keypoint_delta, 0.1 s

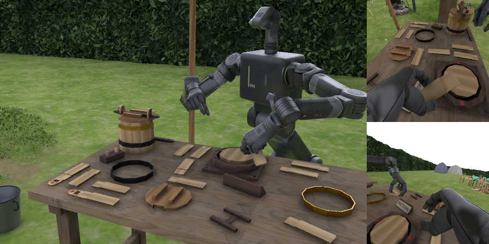R 101 423 1463, 41 74 -54, -31 -44 -84, 25, tips 15 25 124, 23 65 126, 6 65 125, -10 40 66, -22 39 60. L 270 495 1213, 15 84 53, 97 -23 9, 38, tips 15 -19 124, 23 -72 126, 7 -73 125, -10 -42 56, -22 -42 51. Base. Camera 638, 0 31 95, 100 0 0

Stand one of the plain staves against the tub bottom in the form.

R519499453506488486512486496t500504500i501500500m501500500r500499500l501500500 L483495503483488521514486518t501489498i499506499m500505498r500501501l500500500 B500500500
